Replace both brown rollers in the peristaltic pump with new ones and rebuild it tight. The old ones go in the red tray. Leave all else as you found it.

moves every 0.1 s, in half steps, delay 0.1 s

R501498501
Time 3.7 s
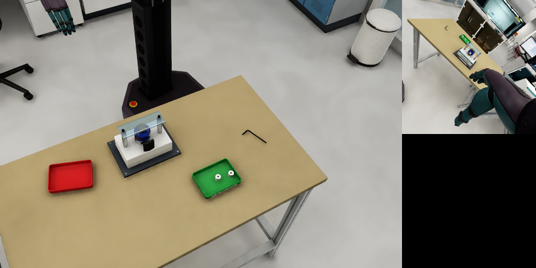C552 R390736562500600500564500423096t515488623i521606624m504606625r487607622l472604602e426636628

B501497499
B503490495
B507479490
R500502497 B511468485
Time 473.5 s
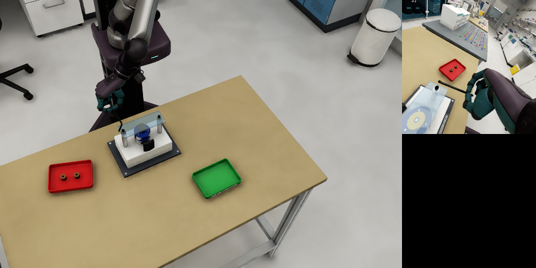C552 R439765481501598481410493457000t519538606i520552608m507544567r490542560l479540554e480670578

Rt501510495i501490493m500501499l500500499
hold
Rt501511494m500501498r499500499l500500498
Ri502488492r499501498
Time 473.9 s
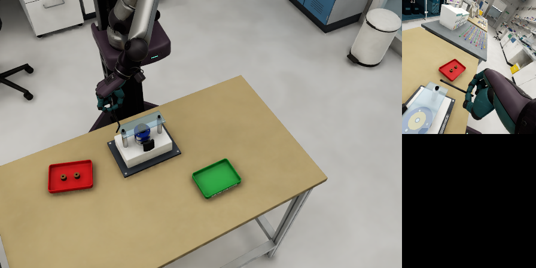C552 R440765481501598481410493458000t519538606i520552608m507545566r490542559l478541553e480670579

R499498501t502512493i502488491m500500498l500501499
R499494501
R497492500
R497490500
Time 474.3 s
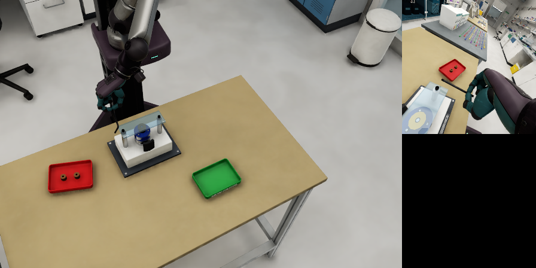C552 R440764481501598481410493458000t519538606i519552608m507545564r490543557l478542552e480670579

R497492500
hold
hold
Rt501513493i503487491m500500499r500500499l500500499
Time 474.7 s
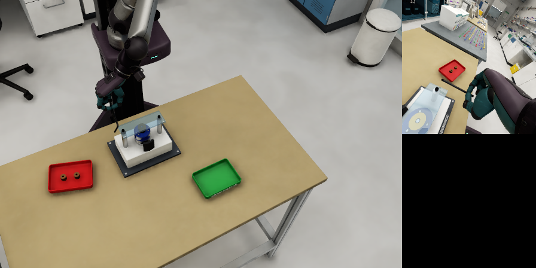C552 R440763481501598481410493458000t519538606i519552608m507545564r490543557l478542552e479670579

hold
hold
R497492503
R497484503
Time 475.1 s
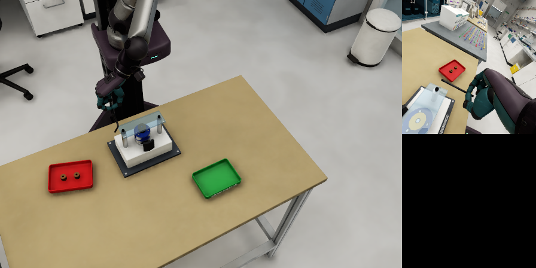C552 R440763481501598481410493458000t519538607i519552608m507545563r490543556l478542551e479670579

R499476501
R499472501
R496478501
hold
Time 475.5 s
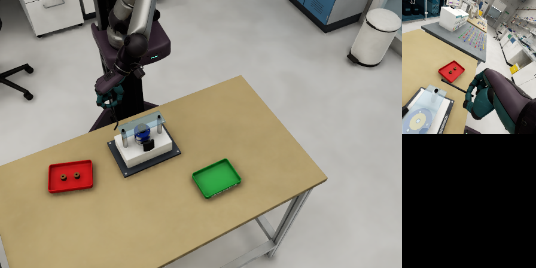C552 R440759481501598481410493458000t519538607i519552608m507545563r490543556l478542551e477669582

hold
hold
hold
hold
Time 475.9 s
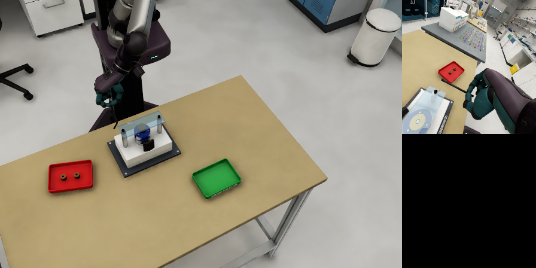C552 R439759481501598481410493458000t519538607i519552608m507545563r490543556l478542551e476669582

R499500501
R500500500
hold
R500498500
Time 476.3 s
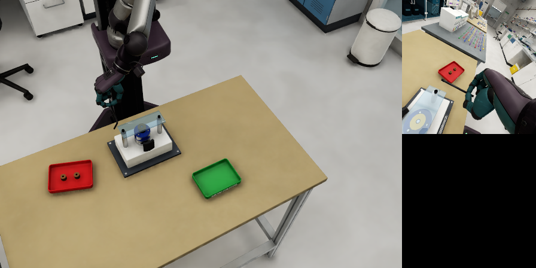C552 R440759481501598481410493458000t519538607i519552608m507545563r490543556l478542551e477669582

hold
hold
hold
Rt501511493i503488490
Rt501510494i503489491
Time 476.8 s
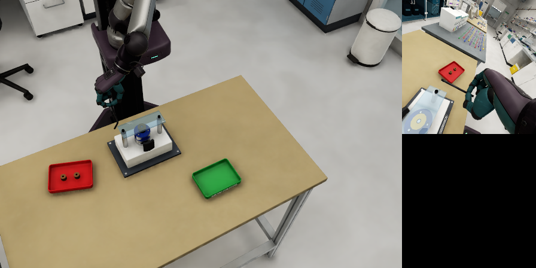C552 R440759481501598481410493458000t519538607i519552608m507545563r490543556l478542551e477669582

Rt501509495i503489492
Ri502490493
Rt500508496
Ri502491493
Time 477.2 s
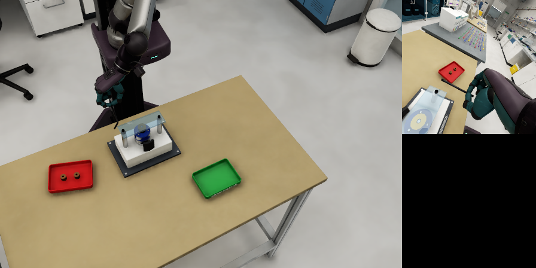C552 R440759481501598481410493458000t519538606i519552608m507545563r490543556l478542551e477669582

hold
Rt500507496
hold
hold
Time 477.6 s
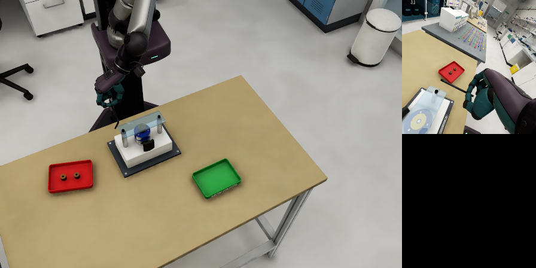C552 R440759481501598481410493458000t519538606i520552608m507545563r490543556l478542551e477669582

R504492501514500480500t500507497i501492494
R510484501527500459500
R510482501538500442500
R510486501542498435500
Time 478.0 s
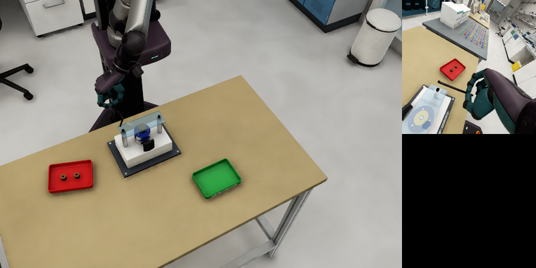C552 R441758481513599489409507458000t518538607i523551608m507545563r490543556l478542551e465665578

R513492501545498429500
R517496500546496422500
R517502497549496416500t502508496i498492494
R517508497549496411500
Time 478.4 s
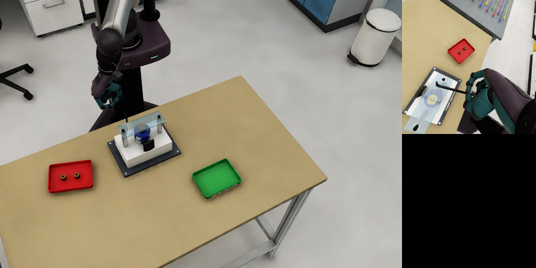C552 R445757483549586514421551466000t518538607i523551608m507545563r490543556l478542551e461666565

R517512497551498407500
R517518500552498405500e463570336
R517524500552498405500e450582338
R516530501551498404500e430592346
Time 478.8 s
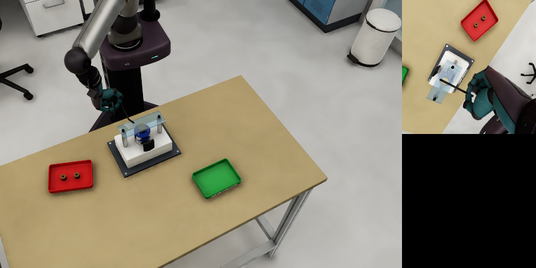C552 R450757483582545534457589486000t518538607i521551608m507545563r490543556l478542551e456675540

R514538500551500404500e395594365
R511546500551500404500e362598383
R508550500546500411500e351598406
R507552499537500432500e371590431
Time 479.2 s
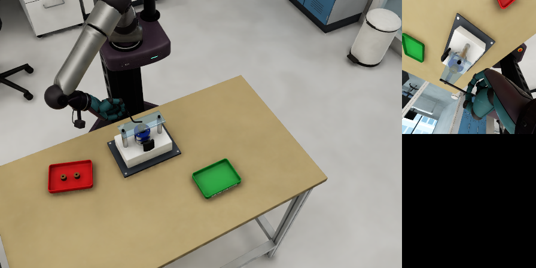C552 R453761483591488540508599513000t518538607i521551608m507545563r490543556l478542551e438690520

R506546497522500455500e409570455
R504530499e449544475
hold
hold
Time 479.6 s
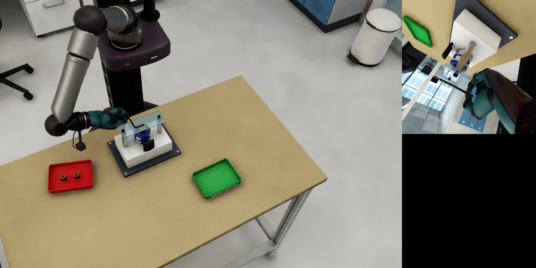C552 R453767482584460537532591525000t518538607i521551608m507545563r490543556l478542551e427698515

hold
hold
hold
hold
R501500504
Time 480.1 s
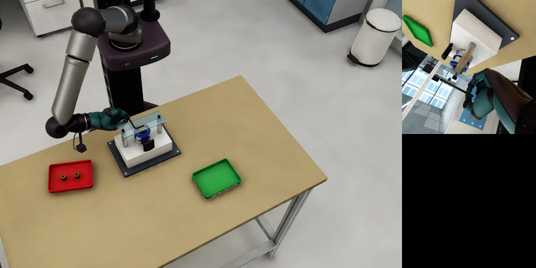C552 R453767482584460536532591525000t518538607i521552608m507545563r490543556l478542551e426699514

hold
hold
R503498503
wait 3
R499506504501510496500e480500506
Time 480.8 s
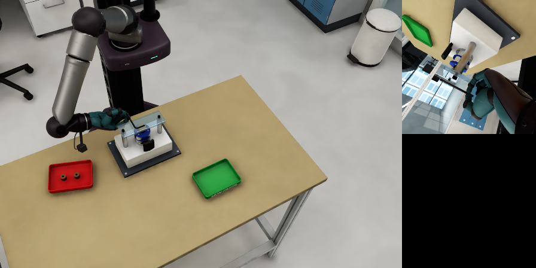C552 R454767482584460536532591525000t518538607i521552608m507545563r490543556l478542551e427698515

R497514508504518493500e462500510
R496520510503520492500e453502510
R496520507503516494500t502506497i500493495e462504507
R499514504t501502499i500498499e475506503
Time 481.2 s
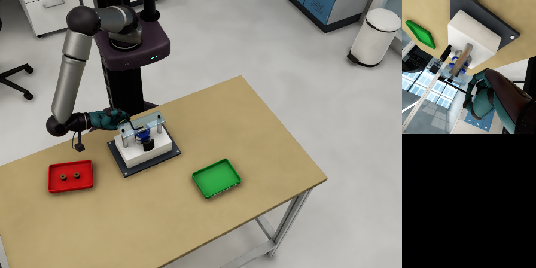C552 R453770483585456528538589524000t518538607i520552608m507545563r490543556l478542551e421699516

R500508503t500499500i500501500
R500502503500502500500t500497500i501503500
Rt500495500i501505500
Rt499492500i499511500m500499505r500499502l501498502
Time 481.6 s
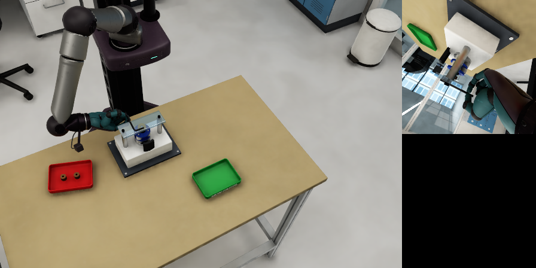C552 R453771483586456526539589523002t518534606i521556608m507545563r490543556l478541551e419699516

Rt499496500i498509500m500498507r500498506l501497503
Ri498505500m500499507r500500505l501499505
Rm499500506r500500502l500500503
Rr500500502l500500502
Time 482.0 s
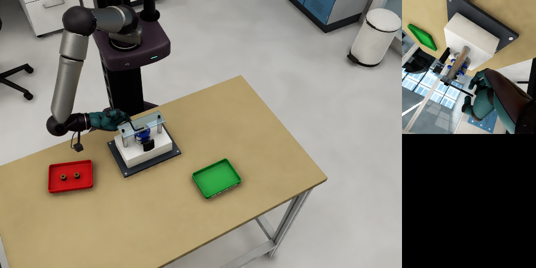C552 R453771483586456526539589523008t517531607i518563608m506543572r490542562l478539556e419699516

Rm500500503r500500502l500500502
Rr500500502
Rr500500502l501500502
hold
Rl501500502
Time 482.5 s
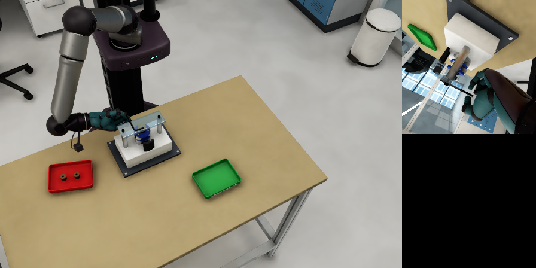C552 R453771483586456526539589523008t517531606i518563608m506543574r490541565l479539559e419699516

R494502500499500501500r500499501l500500501
R486506497497498506500e489504500
R477506494489494520500r500499501e489486514
R479500493476488544500e511456531
R483492492462484564500
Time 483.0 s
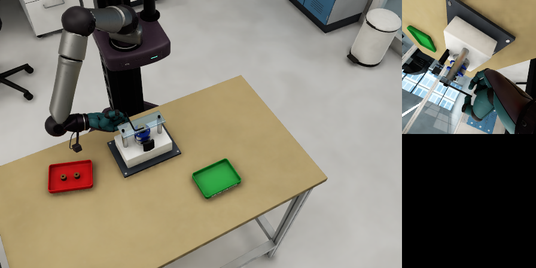C552 R451772482588462529533592521008t517531606i518563608m506543574r490540566l478539559e418697518

R491484492454480575500
R494482492456482564500
R497484494470488541500
R497492497485494521500
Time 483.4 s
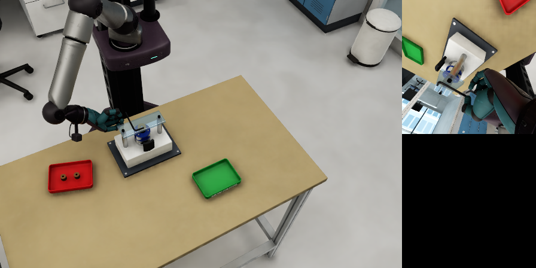C552 R449772481591506542494600498008t517531606i518563608m506543574r490540566l478539559e427685527

hold
hold
hold
R511500508
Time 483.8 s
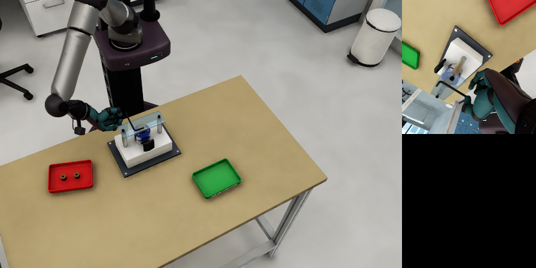C552 R449772480590510543490599496008t517531606i518563608m506543574r490540566l478539559e428684528

R521500513500498500500
R530502518
R530502518500496500500
R521500513
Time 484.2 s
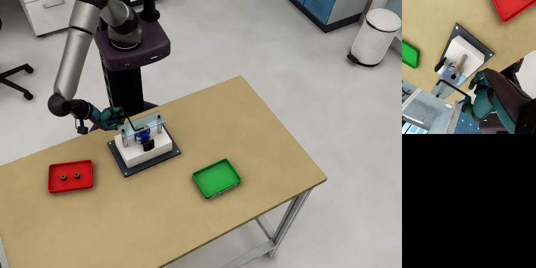C552 R453772482589510544490599496008t517531606i518563608m506543574r490540566l478539559e430682529

R511500508
hold
hold
Rt500505500i500494500
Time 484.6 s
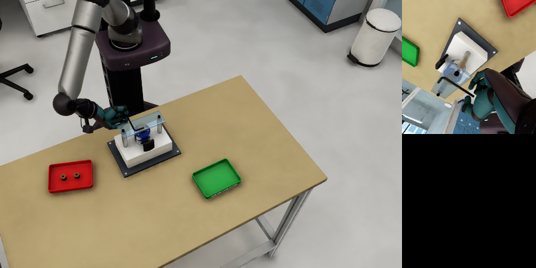C552 R454772483589510545491599496008t517531606i518563608m506543574r490540566l478539559e431682529

hold
Ri500494500
Ri501494500
Rt500501500i501494500
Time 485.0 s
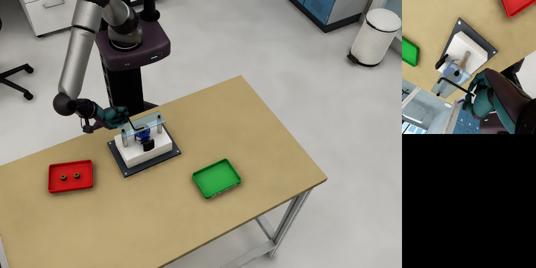C552 R454772483589510545491599496000t517536607i519556609m506543574r490540566l478539559e431682529

Rt500502500i501495499
Rt500500499i500497498
Rt501505496i501494495m500500498r500500498l501500498
Rt501510493i502490492m500500497r500500497
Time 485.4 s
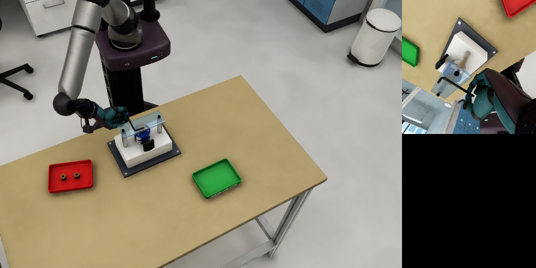C552 R454772483589510545491599496000t518536606i519552608m507543574r490540565l479539559e431682529

Rt501512494i502489493m500500497r500500497l501500497
Ri502489494m500500497r500500497
Rt502511495m500500497r500500497l501500497
Rm500500497r500500497
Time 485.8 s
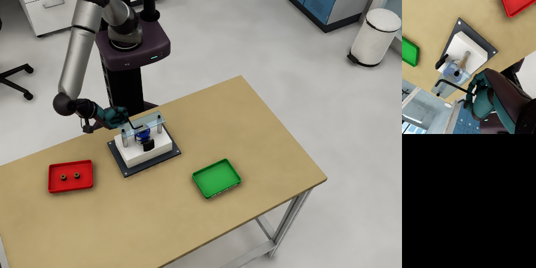C552 R454772483589510545491599496000t517538605i520551608m507543569r490540561l479539556e431682529

Ri502488493m500500497r500500497l500500498
Rm500500497r500501497l500500498
hold
Ri502489492m500500497r500501498l500501498
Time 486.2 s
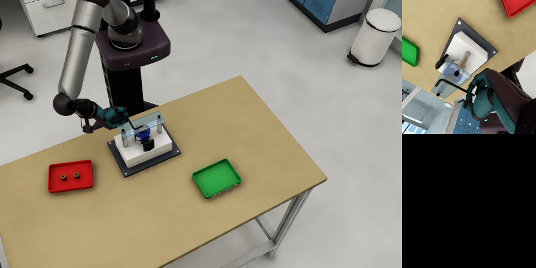C552 R454772483589510545491599496000t517538605i519551608m507543566r490540558l479539553e431682529

R500492503
R500480503
R501460501499494501500m500501499r500501499l500501499
R501440499496484507500
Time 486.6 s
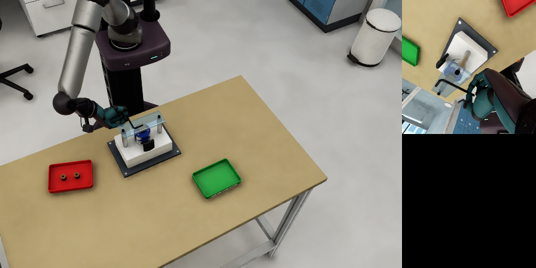C552 R454769483588511546490599495000t517538605i520551608m507544563r490541556l478541551e431681530

R504426490489466517500
R506424480479442527500m500501499r499502499l500501500
R507434465469422534500
R510450453462412535500
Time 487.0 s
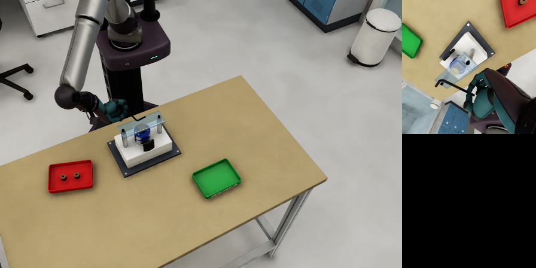C552 R454758480567530568480596478000t517538605i520551608m507545562r490543556l478542551e436679533

R511466446456408533500
R513478448451406527500
R511484449446404520500
R508488455443404514500
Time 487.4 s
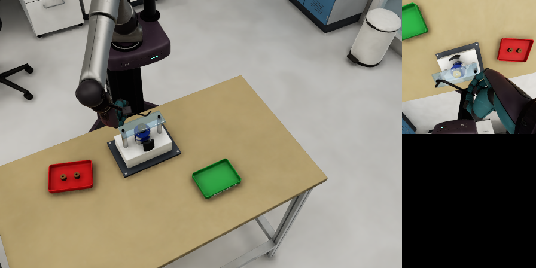C552 R454756473526554580484584449000t517538605i520551608m507545562r490543556l478542551e443679532

R508490458441404506500
R507492462442404499500
R506492463442404490500
R503494463445404485500
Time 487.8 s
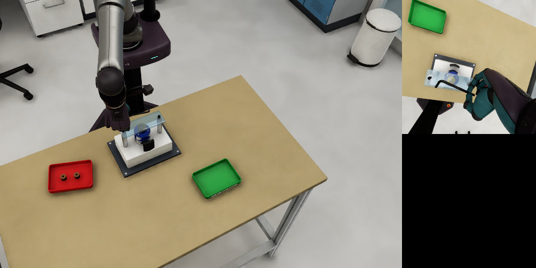C552 R454756464483580558525560424000t517538605i520551608m507545562r490543556l478542551e444675538

R500494463448404476500
R497494463452406469500
R493496462456406462500
R491496458462406456500
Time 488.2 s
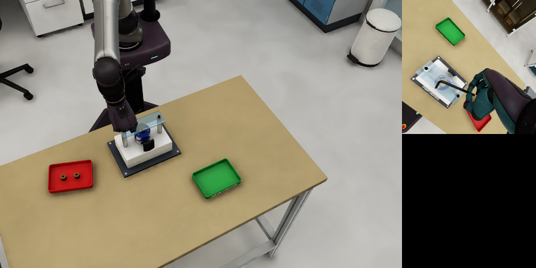C552 R454755458476593528566537434000t517538605i520551608m507545562r490543556l478542551e437672543

R489496452467406451500
R487496445472406446500
R486504441480412446500
R487512436487424453500
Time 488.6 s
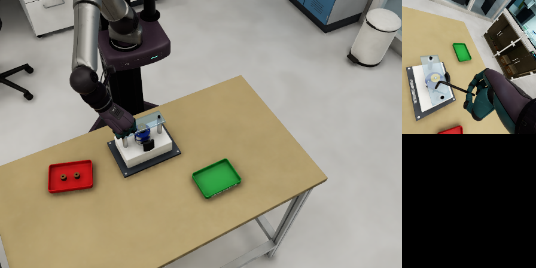C552 R453756447498600503598503480000t517538605i520551608m507545562r490543556l478542551e423679535

R487526445493444465500
R491536463497466477500
R494536483
R499524496
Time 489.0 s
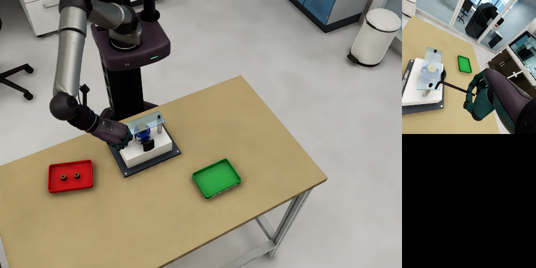C552 R452760441510600501600490499000t517538605i520551608m507545562r490543556l478542551e416693522

Ri502488491
hold
hold
hold
R503500511506500494500
